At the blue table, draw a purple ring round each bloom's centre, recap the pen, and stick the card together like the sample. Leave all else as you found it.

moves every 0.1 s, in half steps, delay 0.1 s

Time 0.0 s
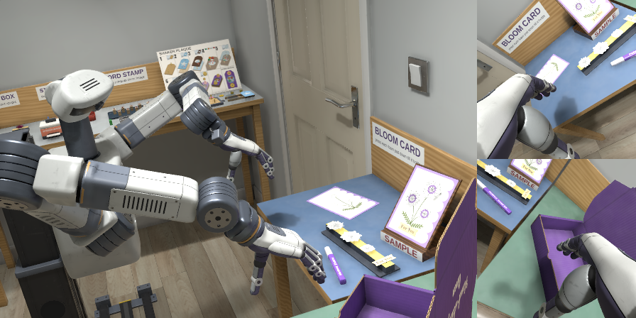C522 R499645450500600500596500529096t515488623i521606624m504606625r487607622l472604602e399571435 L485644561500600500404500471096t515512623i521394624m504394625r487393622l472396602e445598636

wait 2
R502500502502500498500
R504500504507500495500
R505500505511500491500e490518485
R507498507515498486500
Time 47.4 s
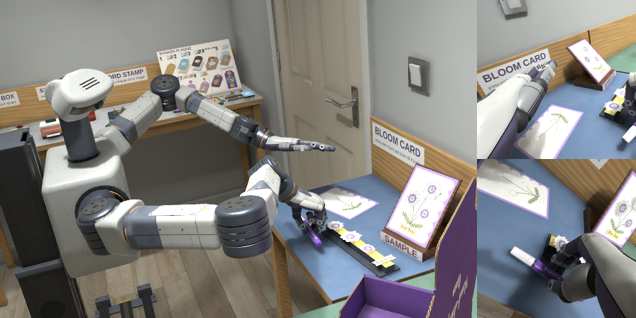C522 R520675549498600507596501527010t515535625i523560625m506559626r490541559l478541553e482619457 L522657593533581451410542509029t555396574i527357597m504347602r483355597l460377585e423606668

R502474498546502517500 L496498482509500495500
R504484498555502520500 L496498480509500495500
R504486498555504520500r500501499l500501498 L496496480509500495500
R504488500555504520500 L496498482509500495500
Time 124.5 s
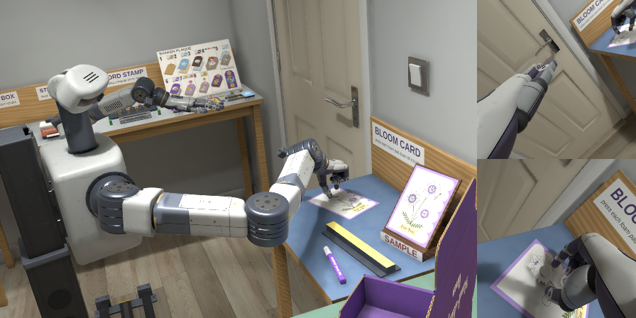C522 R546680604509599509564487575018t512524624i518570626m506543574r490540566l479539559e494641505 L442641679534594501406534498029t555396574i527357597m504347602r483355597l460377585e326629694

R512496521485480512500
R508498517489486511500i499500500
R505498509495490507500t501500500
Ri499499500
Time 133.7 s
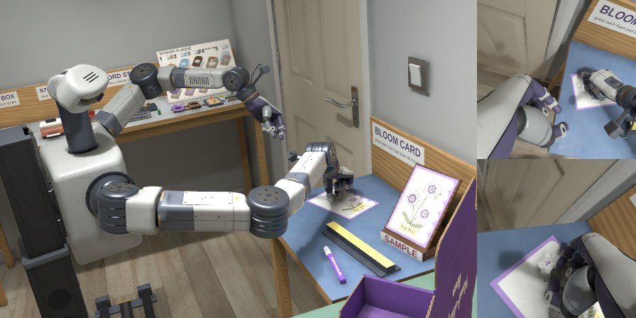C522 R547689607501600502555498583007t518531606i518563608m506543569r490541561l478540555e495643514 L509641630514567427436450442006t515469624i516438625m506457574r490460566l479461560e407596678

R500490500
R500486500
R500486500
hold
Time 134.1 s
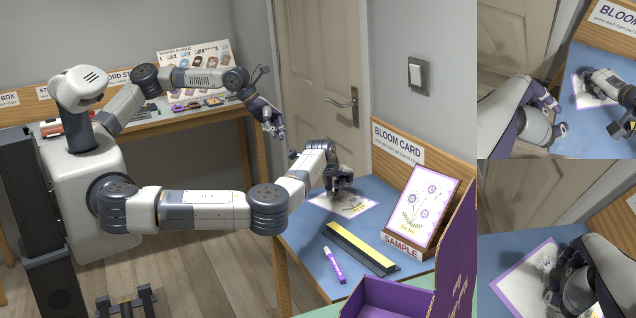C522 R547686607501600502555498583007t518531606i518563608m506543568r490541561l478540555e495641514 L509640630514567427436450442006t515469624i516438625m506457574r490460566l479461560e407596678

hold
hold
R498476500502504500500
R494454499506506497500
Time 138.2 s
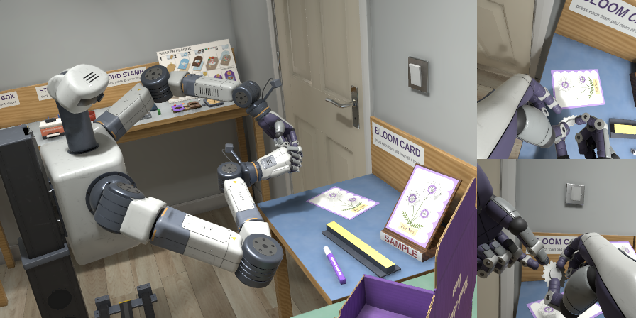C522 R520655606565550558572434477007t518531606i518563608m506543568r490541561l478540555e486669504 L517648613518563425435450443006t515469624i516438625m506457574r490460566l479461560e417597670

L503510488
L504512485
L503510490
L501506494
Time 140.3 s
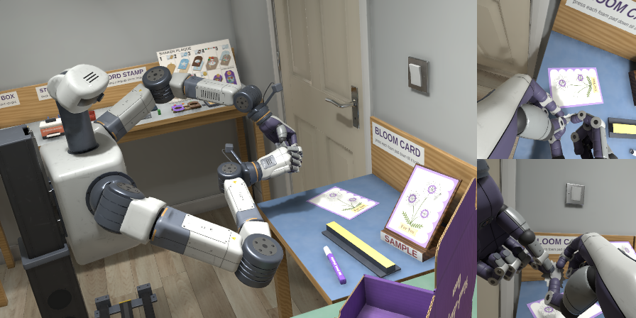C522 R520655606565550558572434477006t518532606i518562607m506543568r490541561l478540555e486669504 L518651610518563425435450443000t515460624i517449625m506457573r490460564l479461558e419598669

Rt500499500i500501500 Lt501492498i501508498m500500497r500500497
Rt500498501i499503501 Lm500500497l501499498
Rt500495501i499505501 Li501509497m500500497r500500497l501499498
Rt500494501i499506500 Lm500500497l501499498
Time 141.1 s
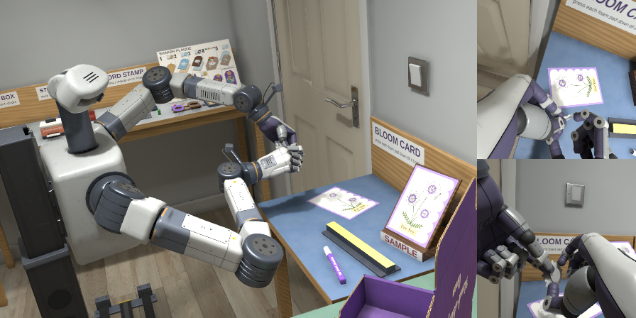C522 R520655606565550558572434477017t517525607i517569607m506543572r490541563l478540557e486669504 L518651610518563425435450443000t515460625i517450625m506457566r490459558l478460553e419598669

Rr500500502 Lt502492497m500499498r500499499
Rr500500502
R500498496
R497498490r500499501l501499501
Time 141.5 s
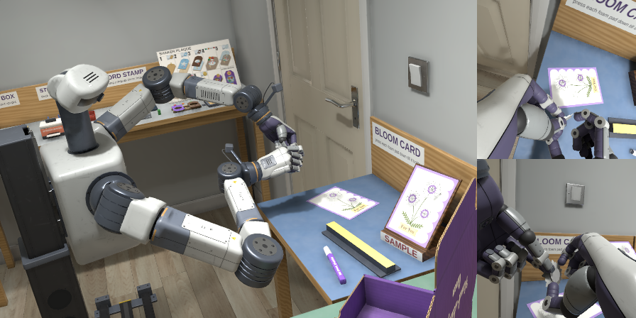C522 R520655606565550558572434477017t517525606i517570607m506543574r490541565l478540559e486669504 L518651610518563425435450443000t515461624i517450625m506455564r490458557l478459552e419598669

R492498483
R487496473
R481494458
R478492448 L502500500
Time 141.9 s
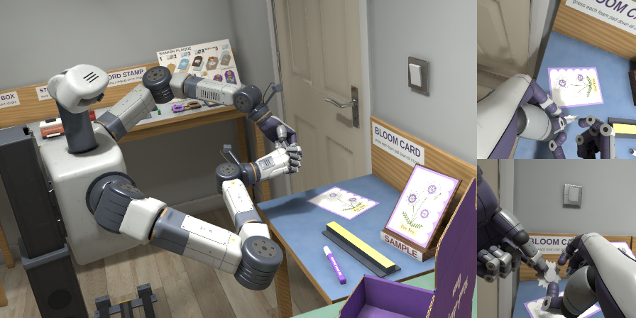C522 R518654601565550558572434477017t517525606i517570607m506543574r490540566l479539560e485669499 L518651610518563425435450443000t515461624i517450625m506455563r490458557l478459552e419598669

R489494455494496501500 L506502497506504497500
R502500468488490503500e498472450 L511506493513510492500
R511504471483486508500e499460442 L519510490519518488500
R512504466479484510500e496454432 L523512487522520485500
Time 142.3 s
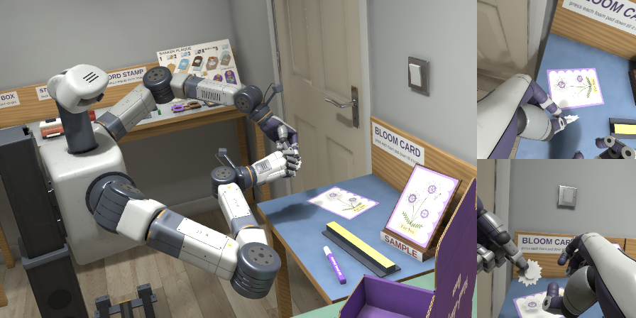C522 R516654593561554558573434484017t517525606i517570607m506543574r490540566l479539560e484664488 L520652609517567428431456443000t515461624i517450625m506455563r490458557l478459552e421599667

R514502462477482511500 L524512485524522483500
R513502460479482508500 L524512483524522483500
R513504460479482508500 L524512485524522483500
R514504462477482511500 L523512487524520483500e515498476
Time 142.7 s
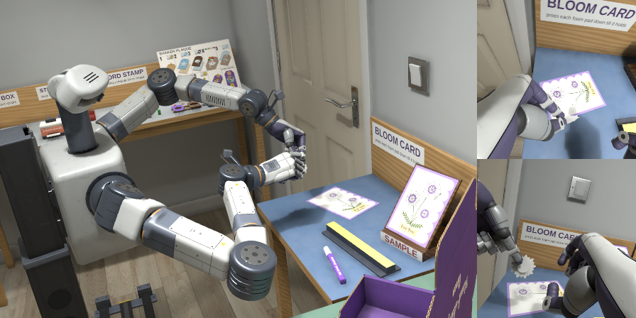C522 R518655585550567555579438504017t517525606i517570607m506543574r490540566l479539560e481655474 L525654607514577438418474450000t515461624i517450625m506455563r490458557l478459552e425600662

R514502462477482511500 L523514487524522483500e515496474
R514504462477482511500 L522512485524522483500t502490497i501505498r500499499e515500476
R512504462479482510500 L522512485524520483500
R514504464477482511500 L522512485524520483500
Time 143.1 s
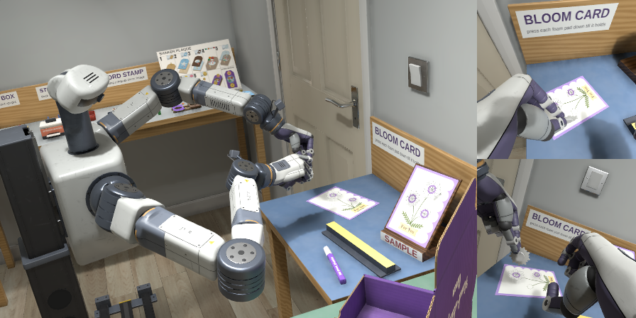C522 R521656576537579548581447524017t517525606i517570607m506543574r490540566l479539560e476645464 L529658604515585450408493461000t515461624i517451625m506455563r490458557l478459552e428600657

R514504464477482509500 L522512485524522483500
R514504462477482509500 L525514487524522483500
R514506462479482510500 L522514485524522483500
R514504464479482510500 L522514485524520483500
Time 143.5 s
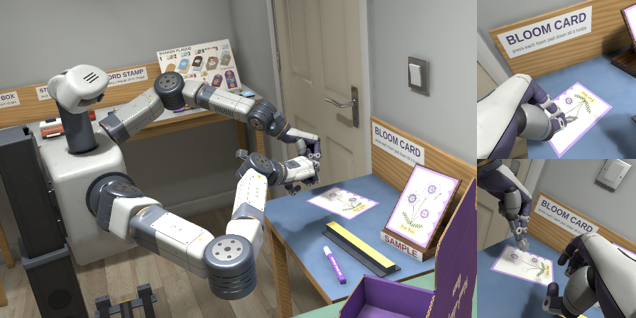C522 R523657568526589538580458543017t517525606i517570607m506543574r490540566l479539560e473640458 L535660602519591463403510476000t515461625i517451625m506455563r490458556l478459552e431602653

R514504464477482509500 L522514485524522483500e515522488
R512506464477482509500 L522514485524522485500e515526490
R512506464477482511500 L523514487524522483500
R512506464477482511500 L522514485524522483500
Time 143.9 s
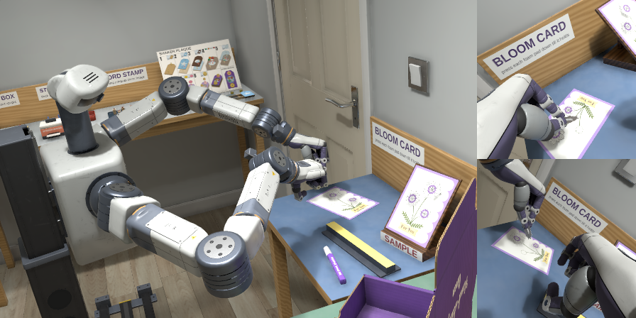C522 R526659560515595526576472559017t517525606i517570607m506543574r490540566l479539560e471636456 L539663599525594476403524495000t515461625i517451625m506455563r490458556l478459552e434606650

R512506464477482509500 L520516486524520483500e514522484
R512506466479482508500 L520520486524520483500e513532490
R514506466477482511500 L519530490520518486500e514544496
R512506466477484511500 L515542492515514490500e512550499
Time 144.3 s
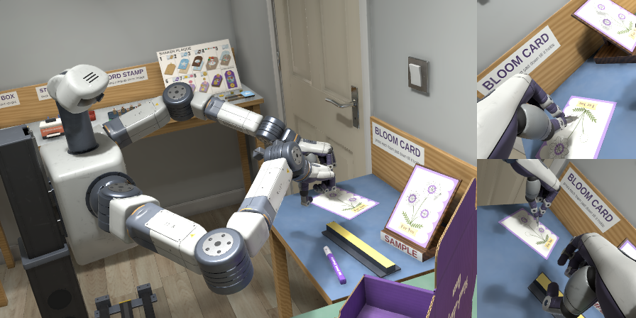C522 R528660552506599512569487571017t517525606i517570607m506543574r490540566l479539560e472635457 L544667597534593488408535515000t515461625i517451625m506455563r490458556l478459552e437612648

R511504473481486508500 L507540495507508495500e508542501
R508504479487490506500 L502530498e504526502
L500514500500500498500
R500500496498498500500
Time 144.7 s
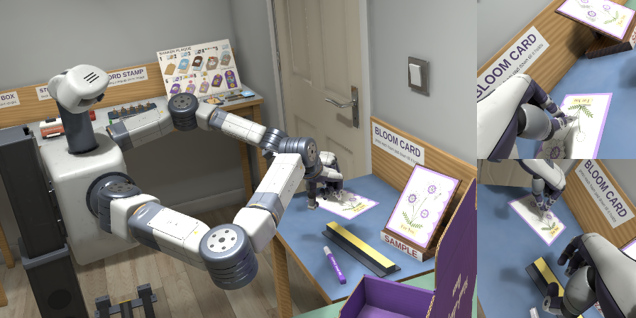C522 R530661546500600500562500578017t517525606i517570607m506543574r490540566l479539560e474635459 L546675596536593491410537521000t515461625i517451625m506455563r490458556l478459552e438618648

hold
hold
L502510500
L504518500e504522500
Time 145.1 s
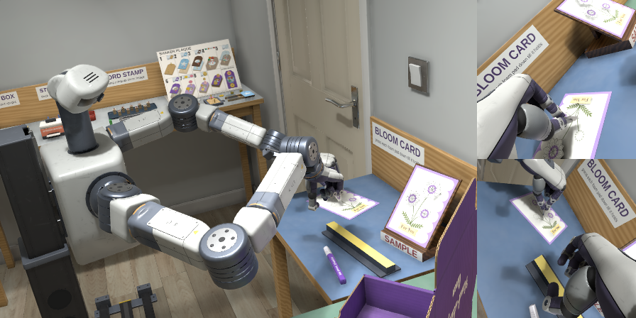C522 R529661546500600500562500579017t517525606i517570607m506543574r490540566l479539560e474635459 L546675596537593491410538521000t515461625i517451625m506455563r490458556l478459552e438619648

L498520500e503526506
L490516503500500502500t502491497i500503499m500500501e496520515
L484512504501500508500
L487510506504500514500
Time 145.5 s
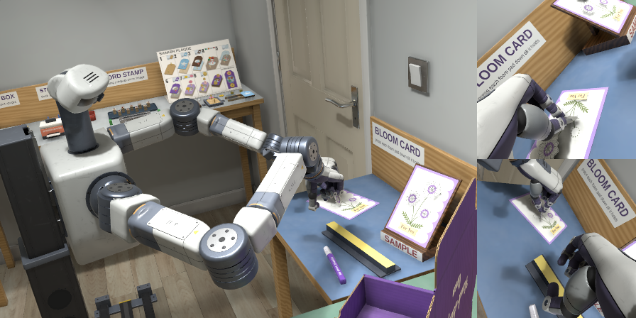C522 R530661546500600500562500579017t517525606i517570607m506543574r490540566l479539560e474635459 L545679596535593491409536521000t515461624i517451625m506455564r490458556l478459552e438623649

L494510503507500521500
L498514500507500525500e511510475
L500514498505500526500e511530477
L500516500505500526500e513538472
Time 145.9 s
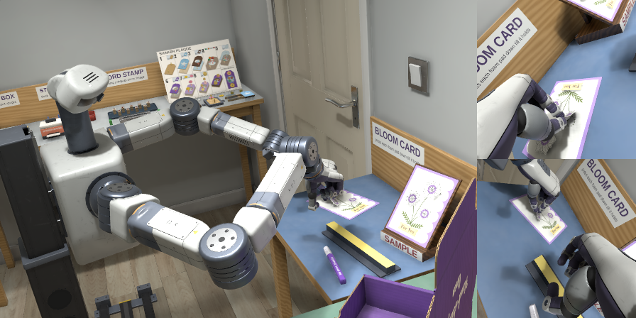C522 R529661546500600500562500578017t517525606i517570607m506543574r490540566l479539560e474635459 L543681597521598495405521523000t515461624i517450625m506455564r490458556l478459552e440624645

L502510500504500520500r500500501e513530470
L502510498504500516500e509518471
Le508510481
L500502500
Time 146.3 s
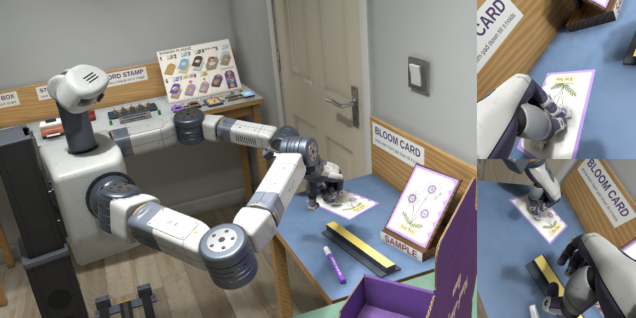C522 R529661546500600500562500578017t517525606i517570607m506543574r490540566l479539560e474635459 L543683597507600498403507523000t515461624i517450625m506455564r490458557l478459552e442629639

hold
hold
hold
hold
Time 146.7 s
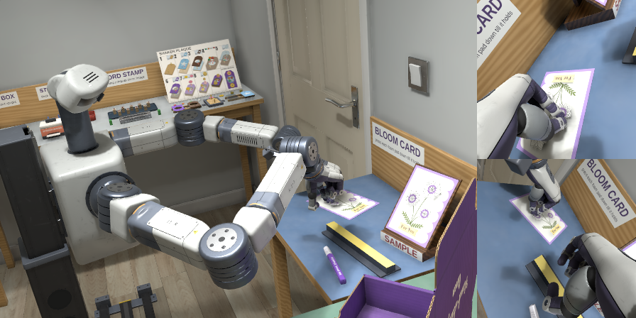C522 R529661546500600500562500579017t517525606i517570607m506543574r490540566l479539560e474635459 L542684597507600498403507523000t515461624i517450625m506455564r490458557l478459552e442629640

L498502498
L498502496e500508502
L498504496e500512502
L500504498e502512500
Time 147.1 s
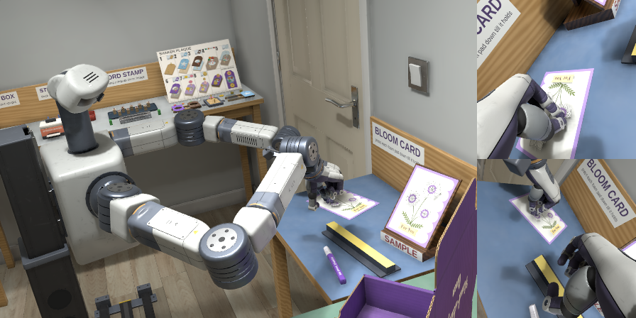C522 R529661546500600500562500578017t517525606i517570607m506543574r490540566l479539560e474635459 L542684596507600498403507523000t515461624i517450625m506455564r490458557l478459552e442630640

L500504500e502508500
hold
L500502500
hold
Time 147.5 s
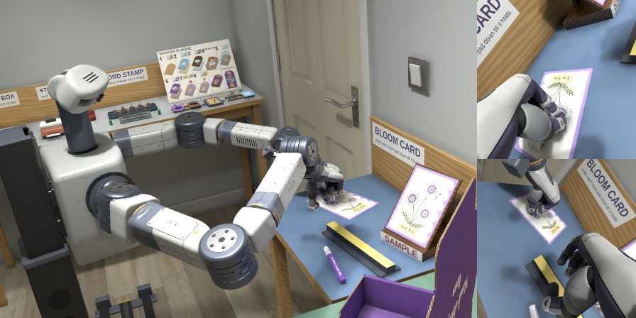C522 R529661546500600500562500578017t517525606i517570607m506543574r490540566l479539560e474635459 L542684596507600498403508523000t515460624i517450625m506455564r490458557l478459552e442631640

Lt501501499i500499500l501500500
Lt501502500
Lt502502499
Lt502502499i500499500
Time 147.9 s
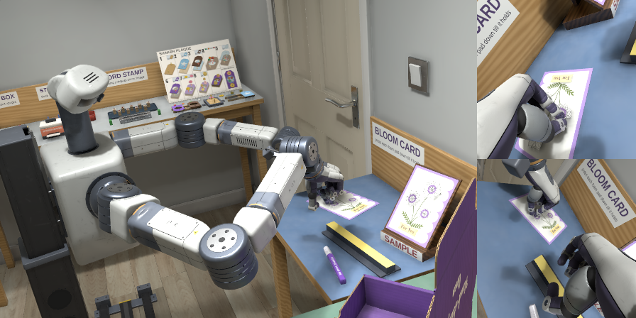C522 R530661546500600500562500578017t517525606i517570607m506543574r490540566l479539560e474635459 L542684596507600498403507523000t515464624i517451625m506455564r490458557l479459552e442631640

Lt502502500
Lt501505501
Lt500507501
hold
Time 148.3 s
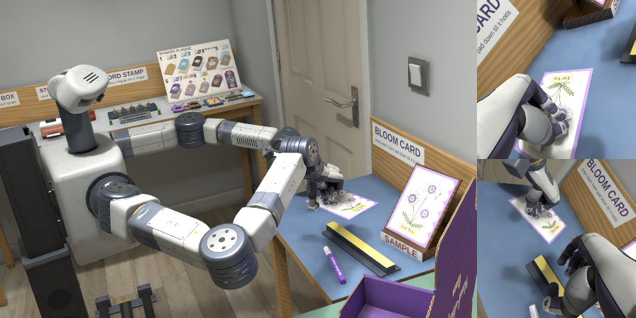C522 R529661546500600500562500578017t517525606i517570607m506543574r490540566l479539560e474635459 L542685596507600498403507523000t517469625i518453624m506455564r490458557l479459552e442631640

Lt500505500i500501500
Lt500507500i500499500
Lt500507500i500499500
Lt499507500
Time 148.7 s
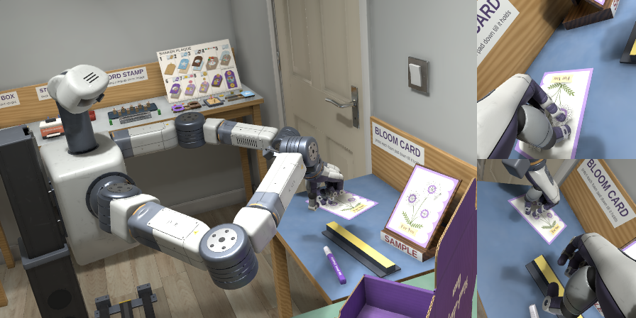C522 R529661546500600500562500579017t517525606i517570607m506543574r490540566l479539560e474635459 L542684596507600498403507523007t517477625i518454624m506455564r490458557l479459552e442631640

Lt499506500
Lt499488499i499493502m500501509r500502508l500502506
L500496500t499484499i498484502l500502505
L500492500500500502500t499485499i498486501m500501507e502504498
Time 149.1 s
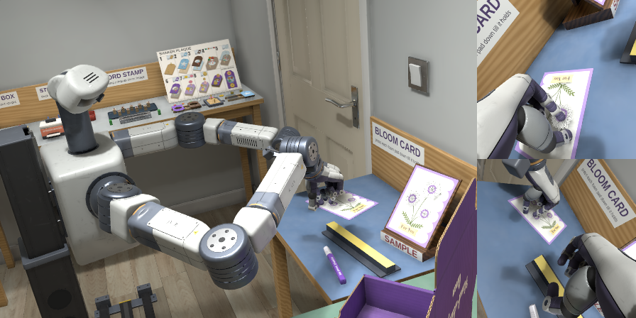C522 R529661546500600500562500578017t517525606i517570607m506543574r490540566l479539560e474635459 L542684596507600498403507523007t515475625i517450625m506457569r490459562l479460555e442631640

Re500494498 L495490505504500514500t500496500m500500503l500500502e505506477
L491492505507500523500t500501500r500500501e512500460
L492496503504500518500t500503500l500500502e508498469
L496502500
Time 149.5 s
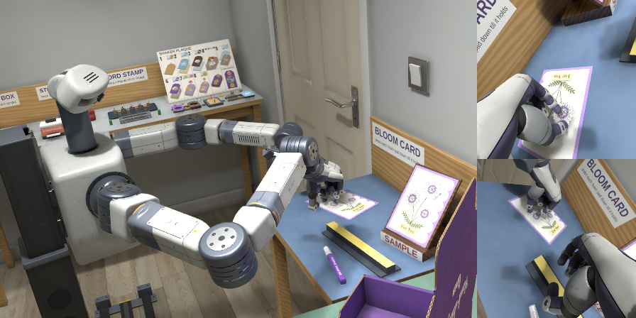C522 R530661546500600500562500578017t517525606i517570607m506543574r490540566l479539560e474634459 L541683597497600501403497523005t515467624i516438625m506457574r490460566l479461558e443631635

L498506502500500502500
L500508502
L500512500
L500516498
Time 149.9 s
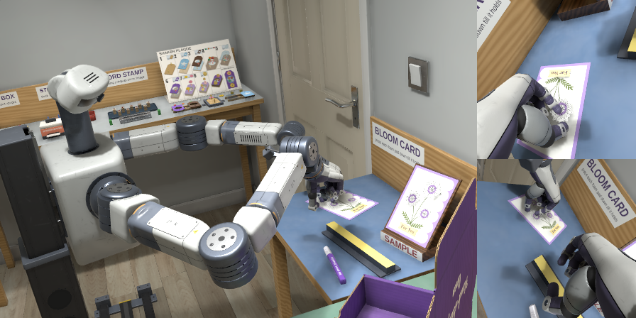C522 R529661546500600500562500578017t517525606i517570607m506543574r490540566l479539560e474634459 L540684597495600501403495523006t515469624i516438625m506457574r490460566l479461559e443632635

L500520498
L498522500
L498524500i499497501
hold
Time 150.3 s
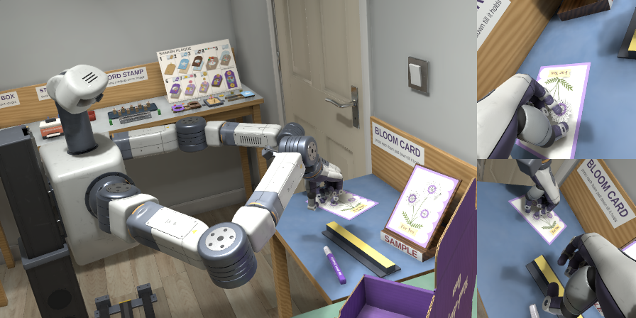C522 R529661546500600500562500579017t517525606i517570607m506543574r490540566l479539560e474634459 L540684597497600501403497523006t515469624i516440625m506457574r490460566l479461559e443633635

hold
L498522500t500507500i499488501
L498518500t500517500i499475501
L498506498i499472500
L500490498i499470501
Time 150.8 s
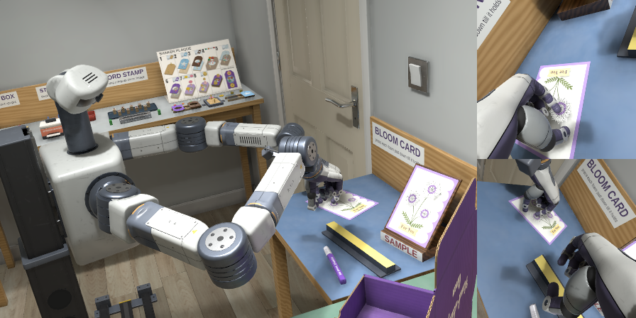C522 R529661546500600500562500579017t517525606i517570607m506543574r490540566l479539560e474634459 L540684597496600501403496523025t515482624i515427625m506457574r490460566l479461559e443633635

L502472500i500478499
L498456500i500495500
L481454506i500509501
L462464517i500512501
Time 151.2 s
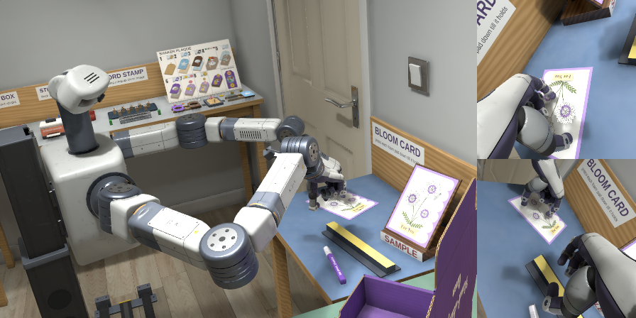C522 R529661546500600500562500578017t517525606i517570607m506543574r490540566l479539560e474634459 L539677597495600501403495523037t515486624i515411625m506457574r490460566l479461559e443629637

L443462529i500510500e471462584
L431456530
L423450531i500502500
L423450531
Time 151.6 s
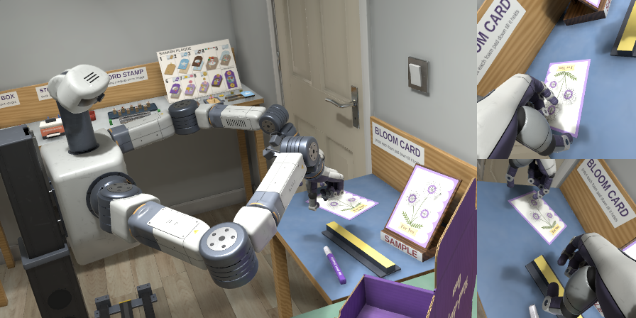C522 R529661546500600500562500579017t517525606i517570607m506543574r490540566l479539560e474634459 L525668603496600501403495523032t515486624i515421625m506457574r490460566l479461559e435621655

L425450533
L427452531
L439460525
L456472517
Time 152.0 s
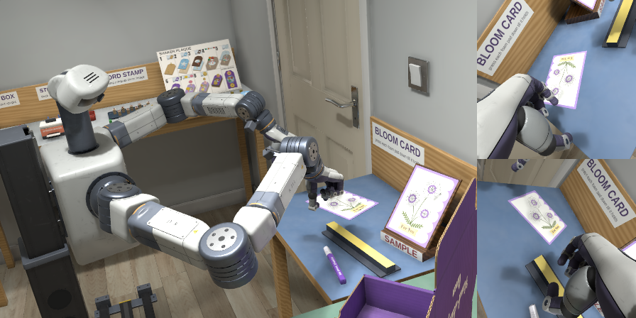C522 R529661546500600500562500579017t517525606i517570607m506543574r490540566l479539560e474634459 L510659610496600501403496523032t515486624i515421625m506457574r490460566l479461559e426616668

L477486509
hold
hold
L502500500
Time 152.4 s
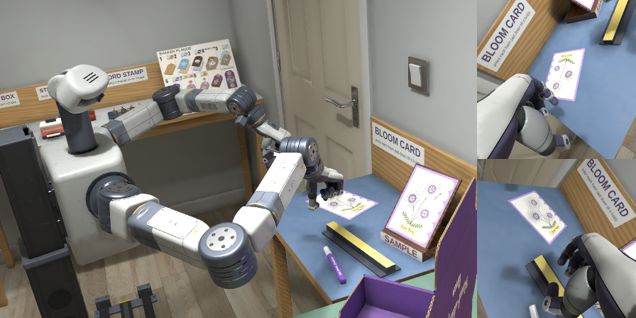C522 R530661546500600500562500578017t517525606i517570607m506543574r490540566l479539560e474634459 L507657611495600501403495523032t515486624i515421625m506457574r490460566l479461559e424615671

hold
hold
L500500500
hold
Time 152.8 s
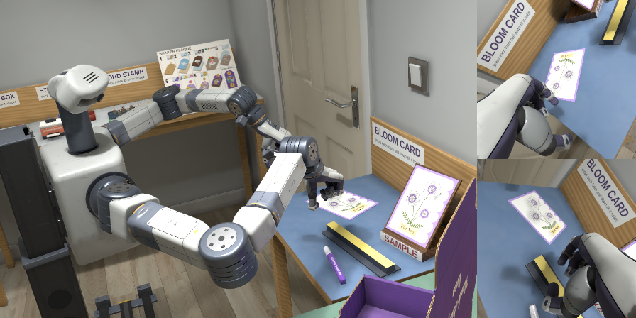C522 R530661546500600500562500578017t517525606i517570607m506543574r490540566l479539560e474634459 L507657611495600501403495523032t515486624i515421625m506457574r490460566l479461559e424615670

hold
hold
hold
hold
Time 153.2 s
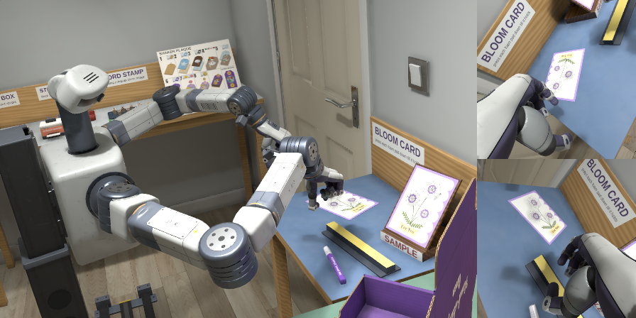C522 R529661546500600500562500578017t517525606i517570607m506543574r490540566l479539560e474634459 L507657611495600501403495523032t515486624i515421625m506457574r490460566l479461559e424615670

done
